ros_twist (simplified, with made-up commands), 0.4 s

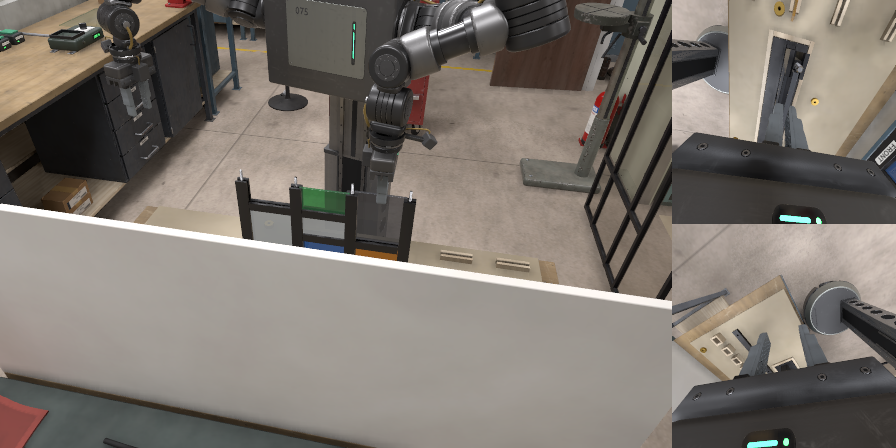R 410 -380 1185, 1 0 -100, -100 1 -1, 41. L 406 276 1121, 0 0 -100, 97 25 0, 6. Base. Camera 1230 564 1722, -71 -34 -62, -44 90 1

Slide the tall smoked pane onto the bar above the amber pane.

right_twist: {linear: {x: 0.000, y: 0.000, z: 0.000}, angular: {x: 0.00, y: 0.00, z: 0.00}}
right_gripper: {position: 0.041}
left_twist: {linear: {x: 0.001, y: 0.000, z: -0.018}, angular: {x: 0.00, y: 0.00, z: 0.00}}
left_gripper: {position: 0.000}
cmd_vel: {linear: {x: 0.000, y: 0.000}, angular: {z: 0.000}}
